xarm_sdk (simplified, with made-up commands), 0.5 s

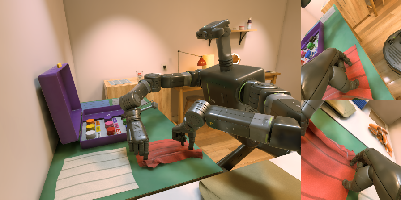R 578 148 16, 0 1 -100, 1 100 1, 27, tips 15 17 125, 15 76 126, 6 43 74, -10 40 67, -22 39 60. L 391 157 16, 0 -1 -100, 0 100 -1, 27, tips 15 -17 125, 15 -76 126, 6 -44 75, -10 -40 66, -21 -39 60. Base. Camera 719 739 440, -28 -91 -31, -95 31 -4
right.set_servo_cartesian([578.1, 147.7, 15.7, 179.3, 0.2, 179.5])
right.set_gripper_position(240)
right.move_thumb(14.8, 17.4, 124.7)
right.move_index(15.2, 75.8, 125.6)
right.move_middle(6.1, 43.2, 74.5)
right.move_ring(-10.0, 40.1, 66.5)
right.move_little(-21.8, 38.6, 59.7)
left.set_servo_cartesian([391.5, 157.2, 15.6, -179.3, 0.1, 179.9])
left.set_gripper_position(241)
left.move_thumb(15.0, -17.5, 124.6)
left.move_index(15.5, -75.8, 125.5)
left.move_middle(6.1, -43.5, 74.5)
left.move_ring(-10.0, -40.3, 66.2)
left.move_little(-20.9, -39.1, 59.7)
base.move(0.0, 0.0, 0.0)

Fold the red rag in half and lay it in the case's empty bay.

right.set_servo_cartesian([578.1, 147.9, 13.8, 179.3, 0.0, 179.5])
right.set_gripper_position(63)
right.move_thumb(14.9, 24.7, 124.9)
right.move_index(15.4, 65.9, 125.6)
right.move_middle(6.1, 43.1, 74.5)
right.move_ring(-10.0, 40.2, 66.8)
right.move_little(-21.3, 38.9, 60.0)
left.set_servo_cartesian([391.7, 157.4, 13.3, -179.2, 0.0, 179.9])
left.set_gripper_position(170)
left.move_thumb(15.2, -20.6, 124.9)
left.move_index(15.6, -67.1, 125.6)
left.move_middle(6.0, -43.3, 74.6)
left.move_ring(-10.1, -39.6, 65.8)
left.move_little(-21.1, -39.7, 59.1)
base.move(0.1, -0.1, 0.0)
